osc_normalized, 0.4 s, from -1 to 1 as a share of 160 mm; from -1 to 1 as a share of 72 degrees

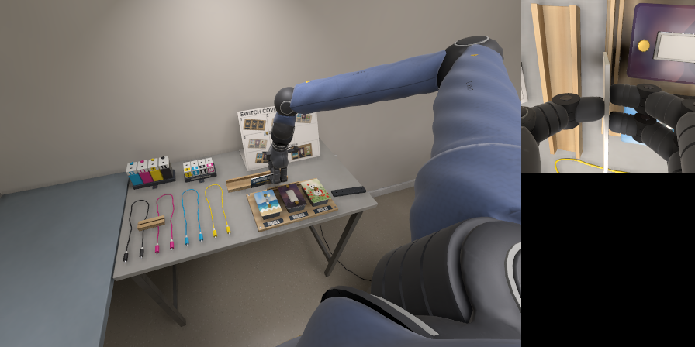R 676 -463 973, 15 0 -99, -96 26 -14, 0, tips 0 -14 158, 15 8 160, -15 10 160. Base. Head -32 43. Camera 126 -53 1635, 62 -38 -69, -53 -85 0

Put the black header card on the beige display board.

[-0.091, -0.400, -0.029, 0.025, 0.102, 0.002, 1.00, 0.000, 0.000, 0.000, 0.000, 0.000, 0.000, 0.000, 0.000, 0.000, 0.000, 0.000, 0.000, 0.000, 0.000]
